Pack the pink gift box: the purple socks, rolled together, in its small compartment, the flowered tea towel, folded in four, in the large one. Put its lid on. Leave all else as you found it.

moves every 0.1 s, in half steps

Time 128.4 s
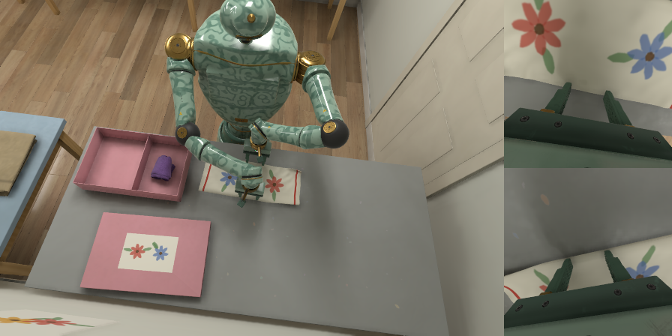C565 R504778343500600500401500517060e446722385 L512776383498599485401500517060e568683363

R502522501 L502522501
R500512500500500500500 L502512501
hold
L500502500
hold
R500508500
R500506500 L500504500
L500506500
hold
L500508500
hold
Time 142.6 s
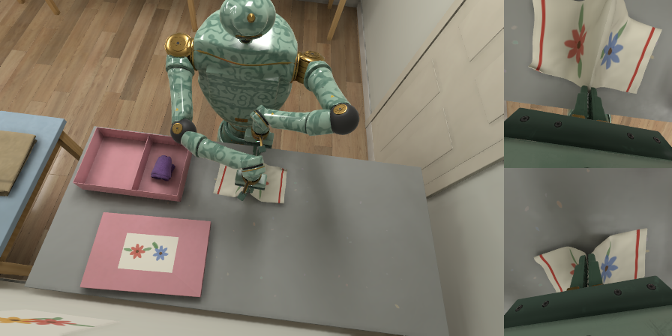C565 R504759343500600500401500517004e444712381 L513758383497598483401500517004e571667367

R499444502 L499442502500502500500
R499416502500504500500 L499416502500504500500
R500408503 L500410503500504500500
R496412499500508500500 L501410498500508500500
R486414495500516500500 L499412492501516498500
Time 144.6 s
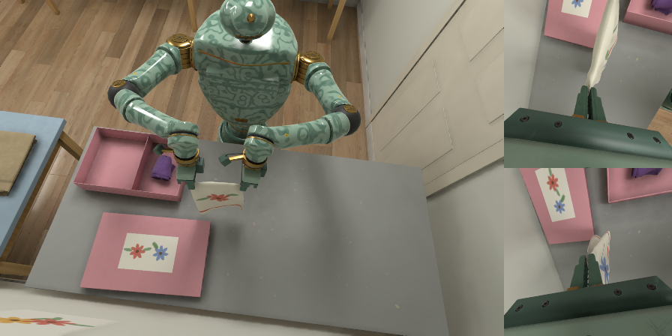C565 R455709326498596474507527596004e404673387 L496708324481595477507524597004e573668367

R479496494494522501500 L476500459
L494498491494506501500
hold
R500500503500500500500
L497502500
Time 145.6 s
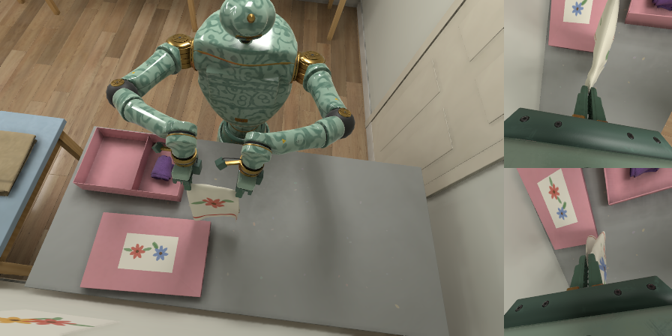C565 R453709326496596473512528595004e403673388 L494708321479595475512528595004e569671366

hold
B500499500
B500494500
B500487500
B500479500
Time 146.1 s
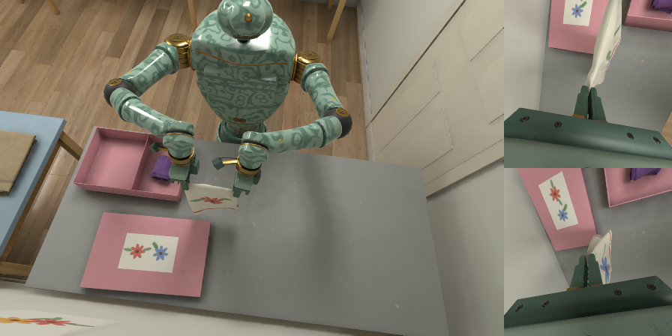C565 R450709326496596473512528595004e401672388 L491708321479595475512528595004e567671366

L496498502 B500472500
B500465500
B500458500
B499452500
B499447499
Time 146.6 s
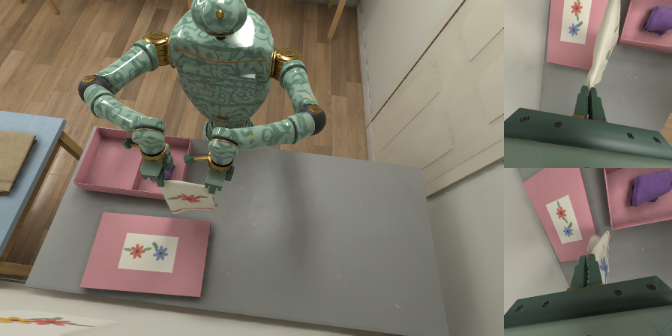C565 R429709329496596473512527595004e382672390 L470708324479595475512528595004e547671368

B500443499
B500439499
B500437500
B500435500
B499434499
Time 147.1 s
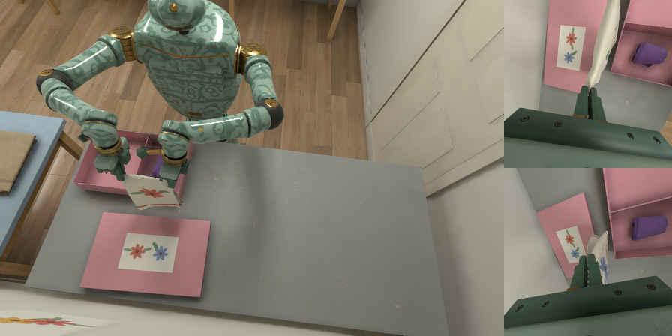C565 R397709333496596473513528595004e350673395 L437708328479595475512528595004e516671372

B499434499
B500435499
B500437499
B500440500
B500444500
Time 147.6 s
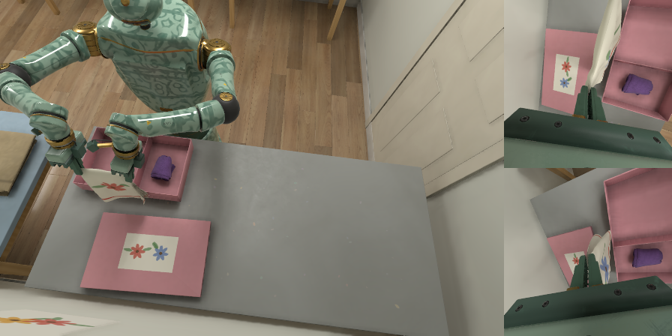C565 R364709338496596473513528595004e317673400 L404708332479595475513528595004e483671377

B499448499
B499454499
B500460500
B500466500
B500473500
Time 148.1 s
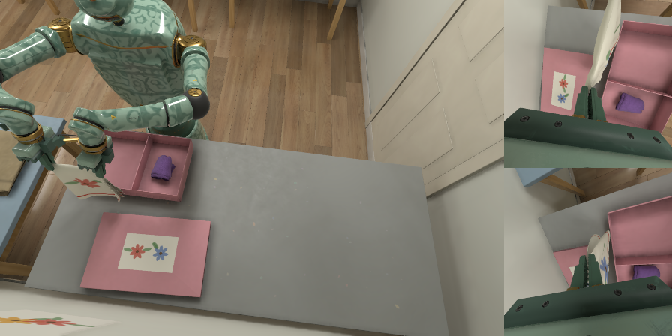C565 R342709341496596473513527595004e294673403 L383708335479595475513528595004e460671380

B500481500
B500488500
hold
hold
hold
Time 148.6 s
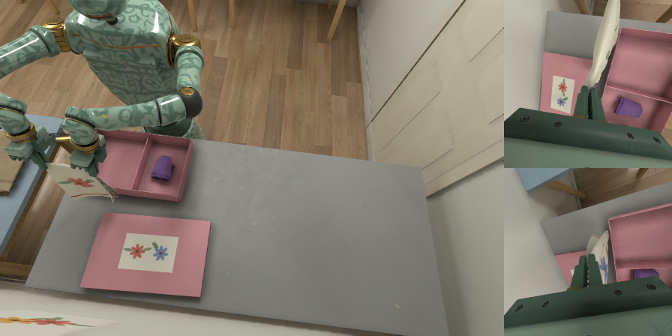C565 R338709341496596473513528595004e289673404 L379708336479595475513528595004e454671381

hold
hold
hold
hold
hold
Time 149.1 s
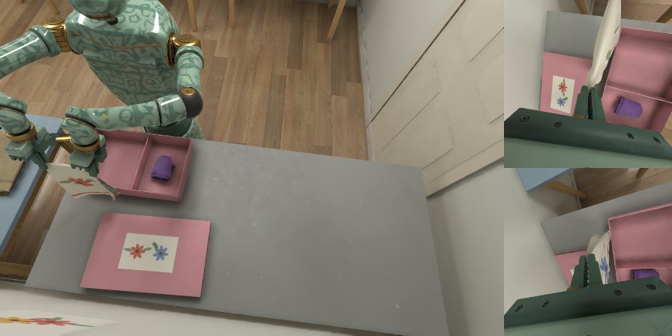C565 R338709341496596473513528595004e289673404 L379708336479595475513528595004e454671381

hold
hold
hold
hold
hold
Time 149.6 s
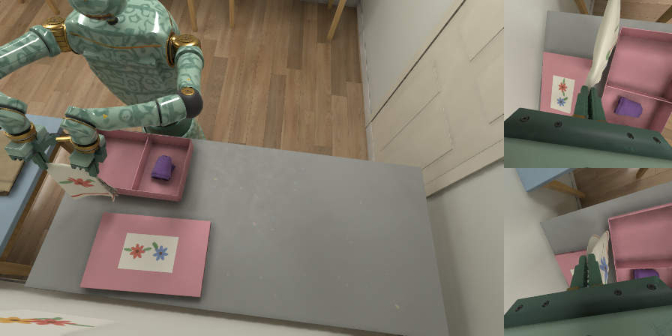C565 R338709341496596473513528595004e289673404 L379708336479595475513528595004e454671381

hold
hold
hold
R495530504501498498500 L496530505
R492560507503498500500 L491560508503498500500
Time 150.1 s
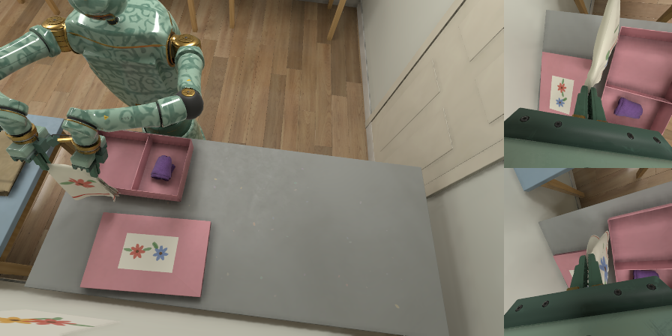C565 R337713342497596473512527596004e288674404 L378712337479595476513527595004e454672380

R492570517506498499500 L493572520506498499500
R498560529506498499500 L499560532506498499500
R504552551506500499500 L506550552506500499500
R509548567506500499500 L509548567506500499500
R508548569506500499500 L509548567507500500500
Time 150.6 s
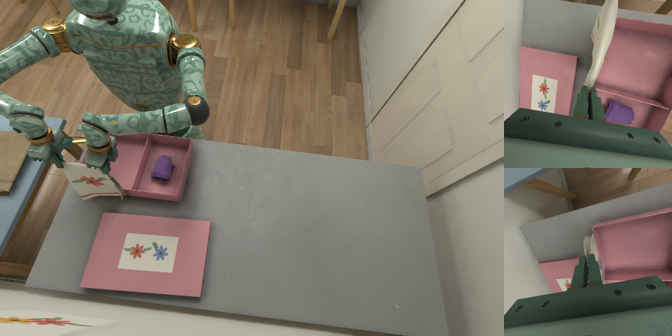C565 R338728353497597478512522597004e282682406 L379727348480596480511523597004e458679380

R509552564507500498500 L509552564508500499500
R508554559508500499500 L508554559508500499500
R506554558508500499500 L506554558508502499500
R506554558508500499500 L508554556508502499500
R506554558508500499500 L506554555507500498500
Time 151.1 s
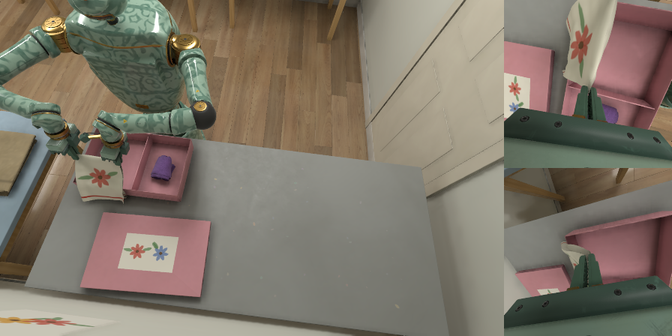C565 R340742368498599484512516598004e277688409 L381741363481597486512516598004e463685380

R508554556508500499500 L506554555507500498500
R506554555508500499500 L506556558508500499500
R506554555508500499500 L508554556508500499500
R508554556508500499500 L508554556508500499500
R506554558508500499500 L506554558508500499500
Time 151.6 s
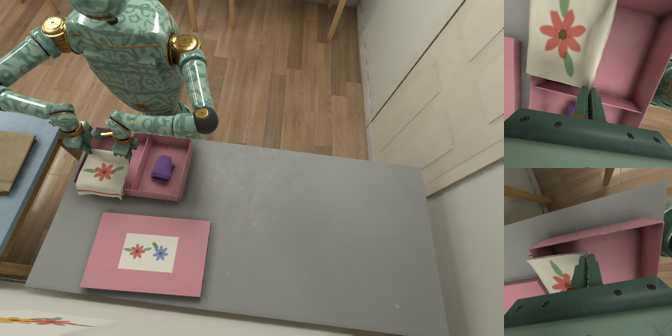C565 R342757383499600491512509599004e275695411 L382756378482598493512509599004e464693380

R506554558508500499500 L506556558508500499500
R506558558508500499500 L506558558510502500500
R506558555511500498500 L506558555511502498500
R506554552e500544510 L507554550508500499500
R505546546506500499500 L506548548506500499500
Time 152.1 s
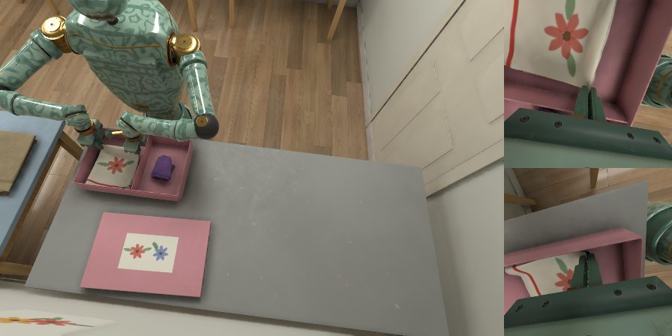C565 R343772397500600498512502599004e274705413 L384770392483598500512502599004e464703381

R506540542504500498500 L506540542504500501500
R506532535 L503530535503500500500
R503518522 L503518522
hold
hold
